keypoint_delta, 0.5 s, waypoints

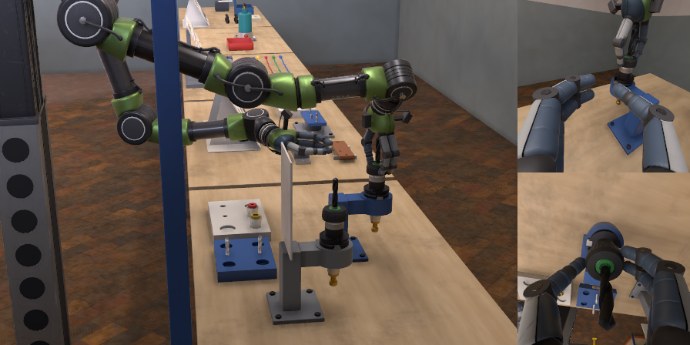R 284 612 1791, 0 100 0, 42 -1 -91, 47, tips 0 -32 145, 12 31 147, -12 32 147. L 161 610 1920, 90 9 -42, -42 2 -91, 24, tips 0 21 145, 12 -20 146, -12 -20 147. Base. Camera 1640, 0 33 94, 100 1 0

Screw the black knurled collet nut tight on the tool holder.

R500500500549499482450499518t500517495i500486497m500485497 L500500500498500496502500504t500500500i500500500m500500500 B500500500
